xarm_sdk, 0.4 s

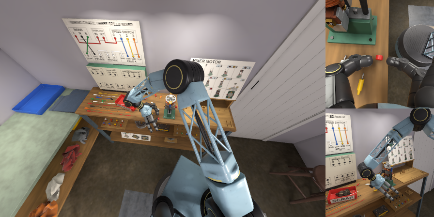R 392 530 26, 27 -58 -76, -91 -42 0, 29, tips 0 -28 158, 30 124 157, 0 25 160, -30 124 157. Camera 14 242 807, 50 31 -81, 53 -85 0
arm.set_servo_cartesian([391.8, 529.5, 25.5, -179.9, -40.1, -65.2])
arm.set_gripper_position(163)
arm.move_thumb(0.0, -27.6, 157.8)
arm.move_index(30.3, 124.4, 157.1)
arm.move_middle(0.0, 25.0, 160.2)
arm.move_ring(-30.3, 124.1, 157.0)

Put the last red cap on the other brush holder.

arm.set_servo_cartesian([393.5, 526.4, 20.2, -180.0, -40.1, -66.5])
arm.move_thumb(0.0, -27.8, 157.8)
arm.move_index(30.3, 123.8, 157.9)
arm.move_middle(0.0, 24.4, 160.1)
arm.move_ring(-30.3, 124.3, 156.8)
